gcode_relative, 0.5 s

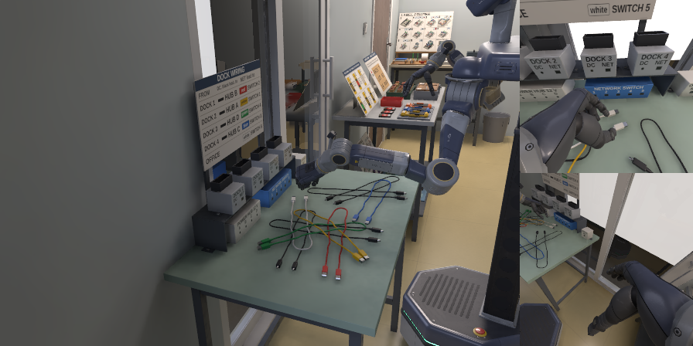R 362 -301 272, -16 34 -93, 90 43 1, 96, tips 15 -12 123, 21 106 124, 4 106 125, -13 107 122, -28 104 102. L 521 457 87, 24 -50 -83, -90 -44 1, 15, tips 15 -26 124, 15 -67 125, 6 -44 75, -10 -40 66, -21 -39 60. Base. Camera -177 1683 714, 55 -74 -38, -81 -58 -6

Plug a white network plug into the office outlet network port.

T2 G91 G1 X10.5 Y-5.4 Z-47.7 A-1.3 B-0.6 C1.5 S15.1
